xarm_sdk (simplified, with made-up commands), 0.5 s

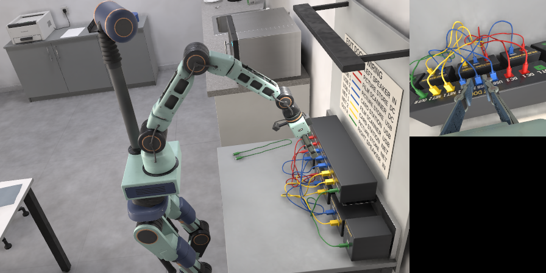R 646 -9 212, 39 0 -92, -1 100 0, 27. Base. Camera 313 -1231 1160, -6 83 -55, 99 -2 -13
arm.set_servo_cartesian([646.0, -8.5, 211.9, -180.0, 23.1, -179.2])
arm.set_gripper_position(165)
base.move(0.0, 0.0, 0.0)

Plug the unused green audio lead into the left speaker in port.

arm.set_servo_cartesian([580.3, 34.5, 212.2, -180.2, 22.7, -153.6])
